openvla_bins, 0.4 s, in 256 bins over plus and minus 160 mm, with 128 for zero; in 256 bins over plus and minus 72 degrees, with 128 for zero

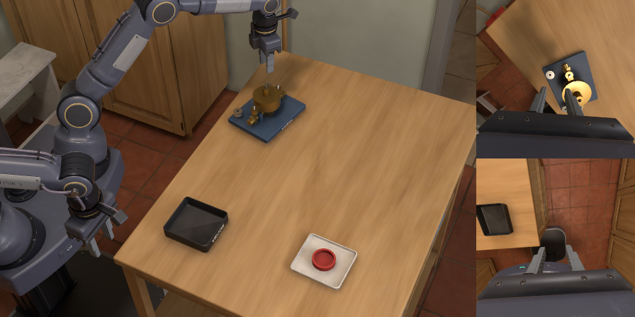R -293 180 1440, 6 67 74, -46 68 -57, 40. L 82 -274 1945, 6 67 74, 38 67 -64, 36. Base. Camera 1408, -6 -67 -74

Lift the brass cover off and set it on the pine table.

128 128 128 128 128 128 93 125 156 101 133 180 186 83 128 128 128
